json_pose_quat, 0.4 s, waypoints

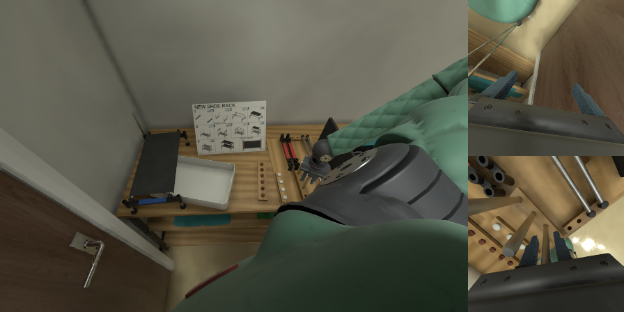R 264 -619 916, 0 0 -100, -91 -42 0, 30. L 154 298 697, 49 -6 -87, 21 98 5, 110. Base. Head -38 50. Camera 111 -51 1653, 51 -40 -76, -62 -79 0
{"right": {"position": [0.264, -0.619, 0.916], "rotation": [0.001, 0.841, -0.541, -0.001], "gripper": 0.030}, "left": {"position": [0.154, 0.298, 0.697], "rotation": [0.255, 0.108, 0.961, -0.003], "gripper": 0.110}, "base": [0.000, 0.000, 0.000], "head": [-0.667, 0.870]}

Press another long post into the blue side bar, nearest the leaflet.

{"right": {"position": [0.264, -0.620, 0.917], "rotation": [-0.003, 0.839, -0.544, 0.000], "gripper": 0.000}, "left": {"position": [0.155, 0.298, 0.697]}, "base": [0.000, 0.000, -0.001], "head": [-0.664, 0.869]}
